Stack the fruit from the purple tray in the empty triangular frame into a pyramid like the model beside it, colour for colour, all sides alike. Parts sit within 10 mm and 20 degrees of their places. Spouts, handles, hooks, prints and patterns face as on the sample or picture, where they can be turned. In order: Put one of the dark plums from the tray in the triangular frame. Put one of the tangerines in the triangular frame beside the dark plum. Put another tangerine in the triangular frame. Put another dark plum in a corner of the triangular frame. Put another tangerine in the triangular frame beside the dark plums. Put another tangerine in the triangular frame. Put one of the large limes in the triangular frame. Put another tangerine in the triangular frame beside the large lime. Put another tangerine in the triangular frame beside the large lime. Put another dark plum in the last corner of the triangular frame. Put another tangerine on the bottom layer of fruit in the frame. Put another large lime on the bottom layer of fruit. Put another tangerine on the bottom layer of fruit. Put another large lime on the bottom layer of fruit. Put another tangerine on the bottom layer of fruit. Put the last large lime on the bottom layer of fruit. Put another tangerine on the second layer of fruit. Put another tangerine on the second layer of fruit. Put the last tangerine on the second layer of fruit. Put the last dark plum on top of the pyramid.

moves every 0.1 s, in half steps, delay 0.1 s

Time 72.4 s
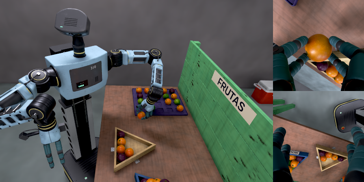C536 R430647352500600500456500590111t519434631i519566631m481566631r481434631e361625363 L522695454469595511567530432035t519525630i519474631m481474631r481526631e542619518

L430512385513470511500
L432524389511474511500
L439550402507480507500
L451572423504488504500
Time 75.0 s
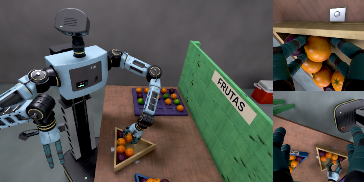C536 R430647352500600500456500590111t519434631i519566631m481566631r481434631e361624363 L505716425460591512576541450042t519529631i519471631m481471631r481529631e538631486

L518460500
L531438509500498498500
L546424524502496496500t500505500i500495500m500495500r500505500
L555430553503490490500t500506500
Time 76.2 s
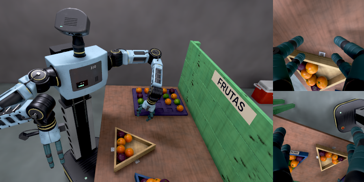C536 R430647352500600500456500590111t519434631i519566631m481566631r481434631e361624363 L530697463480598505593521470052t519535631i519466631m481466631r481534631e537619533

L549496621500480480500
L547498623500480482500
L547500623500480482500e410518604
L547506621500480482500
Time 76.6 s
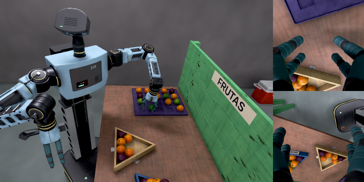C536 R430647352500600500456500590111t519434631i519566631m481566631r481434631e361625363 L540696487492600502598508483052t519535631i519466631m481466631r481534631e524621554

L547516617498480482500
L544532609499484486500
L537546596499490490500
L524552565
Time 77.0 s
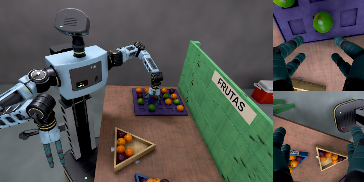C536 R430647352500600500456500590111t519434631i519566631m481566631r481434631e361625363 L547701503499600500600501492053t519535631i519466631m481466631r481534631e510623566

L513548535
L503532512
hold
hold
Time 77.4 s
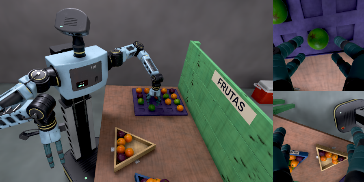C536 R430647352500600500456500590111t519434631i519566631m481566631r481434631e361625363 L549708508500600500600500492053t519535631i519466631m481466631r481534631e509622566

hold
hold
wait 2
L498500498
hold
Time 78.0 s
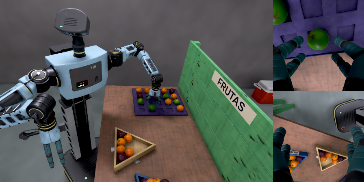C536 R430647352500600500456500590111t519434631i519566631m481566631r481434631e361625363 L549708508500600500600500492053t519535631i519466631m481465631r481534631e509622566

hold
hold
L498512502
L498526502t500496500i500503500m500504500r500496500e509504495
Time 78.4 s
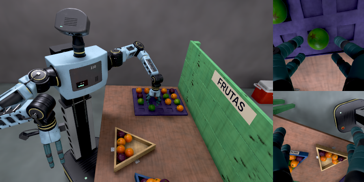C536 R430647352500600500456500590111t519434631i519566631m481566631r481434631e361625363 L549708507500600500600500492053t519535631i519466631m481466631r481534631e510622566

L498538502i500505500m500505500r500495500e515506489
L498540502i500503500m500503500r500497500e519498488
L498534502t500497500i500505499m500505499r500495499e521492486
L498528502t500500501i500501500m500501500r500499500
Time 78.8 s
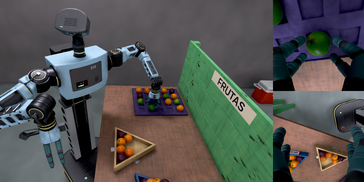C536 R430647352500600500456500590111t519434631i519566631m481566631r481434631e361625363 L549715508500600500600500492045t519531631i519470631m481470631r481530631e513622563

Lm500499500r500501500
L498506500
Li500499500m500499500r500501500
Lt500494499i500505500m500505500r500495500
Lm500505500r500495500
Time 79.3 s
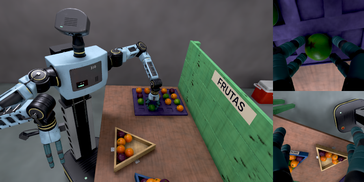C536 R430647352500600500456500590111t519434631i519566631m481566631r481434631e361625363 L549717507500600500600500492045t519531632i519470631m481469631r481530631e514622563

Lt500494499r500495500
Lt500496500i500504500m500505500r500495500
Lt500501500i500500501m500500501r500499500
Lt500498500i500505499m500505499r500495499
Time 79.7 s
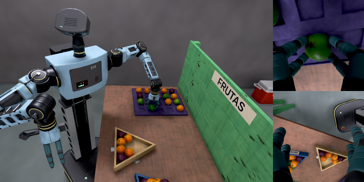C536 R430647352500600500456500590111t519434631i519566631m481566631r481434631e361625363 L549717507500600500600500492036t519526631i519474631m481473631r481526631e514622563

Lt500494498i500511497m500511497r500490497
Li500510497
L500496502m500509498
L498476502
L496450498r500491498
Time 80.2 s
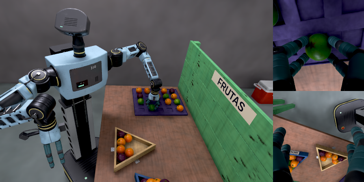C536 R430647352500600500456500590111t519434631i519566631m481566631r481434631e361625363 L549716508500600500600500492031t519524630i519476631m481475631r481525630e513622563

L490424479500500502500
L482408458502500504500
L468416431501502510500
L458434408500502516500
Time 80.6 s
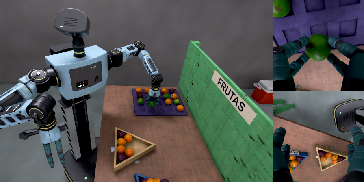C536 R430647352500600500456500590111t519434631i519566631m481566631r481434631e361625363 L546702501498600500600502492031t519523630i519476630m481475631r481525630e512621564

L452456391500502520500
L449470383500502520500
L447482382500502520500
L445488380500502522500
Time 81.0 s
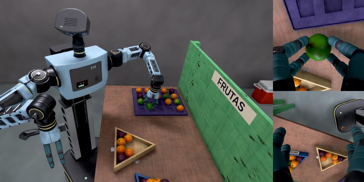C536 R430647352500600500456500590111t519434631i519566631m481566631r481434631e361625363 L537696481486599501599514491031t519523630i519476630m481475631r481525630e526620552

L445494380500502522500e575492391
L445496380500502522500e567490384
L445496380498500520500e554490378
L445498380498500520500
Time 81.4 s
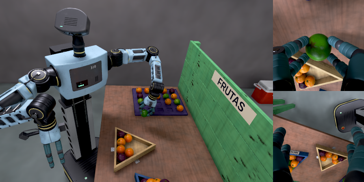C536 R430648352500600500456500590111t519434631i519566631m481566631r481434631e361625363 L528695460473596502596527490031t519523630i519476630m481475631r481525630e538619532

L445498378498500520500
L445498380498502522500
L445500378498502522500
L447506381498500520500
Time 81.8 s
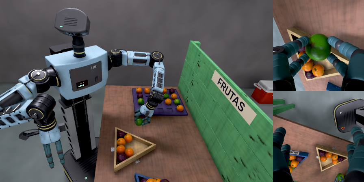C536 R430647352500600500456500590111t519434631i519566631m481566631r481434631e361624363 L518695439461592503591539489031t519523630i519476630m481475631r481525630e542620510

L447516381498500520500
L449528385498500518500
L453550401497500512500
L463572422497500506500
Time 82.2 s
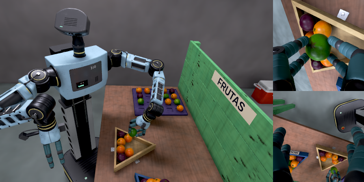C536 R430648352500600500456500590111t519434631i519566631m481566631r481434631e361624363 L508701416451587503586549489031t519523630i519476630m481475631r481525630e540626489

L476582456
L490578481e477538462
L496562498498498500500e486526481
L500544502
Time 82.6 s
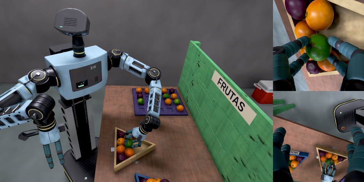C536 R430647352500600500456500590111t519434631i519566631m481566631r481434631e361624363 L506714412450586503586550489031t519523630i519476630m481475631r481525630e535633481

L500524502
hold
hold
hold
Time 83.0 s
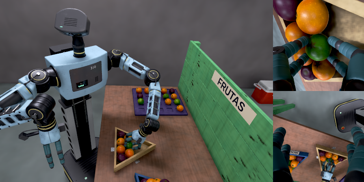C536 R430647352500600500456500590111t519434631i519566631m481566631r481434631e361625363 L506716412450587502586550489031t519523630i519476630m481475631r481525630e535635480

hold
hold
L502498504
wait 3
Lt500497500i500505499m500506499r500493499
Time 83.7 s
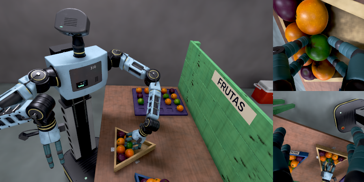C536 R430647352500600500456500590111t519434631i519566631m481566631r481434631e361625363 L506716412450587502586550489031t519523630i519476630m481475631r481525630e535635481

L500500502t500499500i500502500m500502500r500498500
Lt500501500i500499500m500499500r500501500
Lt500503500i500497500m500497500r500503500
Lt500504500i500497500m500497500r500504500
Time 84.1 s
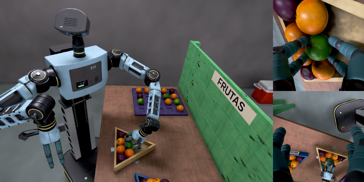C536 R430647352500600500456500590111t519434631i519566631m481566631r481434631e361625363 L506716412450587502586550489034t519525630i519474631m481473631r481526631e535635480

hold
Lt500501500
hold
L502496502
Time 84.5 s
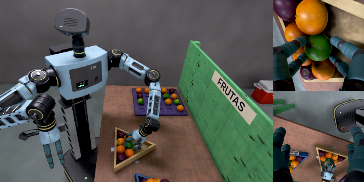C536 R430647352500600500456500590111t519434631i519566631m481566631r481434631e361625363 L506716412450587502586550489039t519528630i519473631m481471631r481529631e535635480

L510480503
L524458504t500501500i500498500m500499500
L545436512500498498500t500502500
L564424526504494496500t500506501i500493500m500494500r500505500
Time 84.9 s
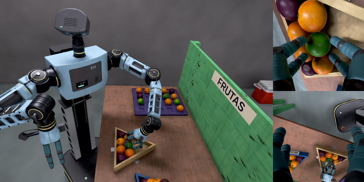C536 R430648352500600500456500590111t519434631i519566631m481566631r481434631e361625363 L510710413450587502586549489041t519528630i519471631m481471631r481529631e536632482

L582430548509486491500t500506501
L592444569513476487500r500505500
L596462585518470484500
L595474595520466482500
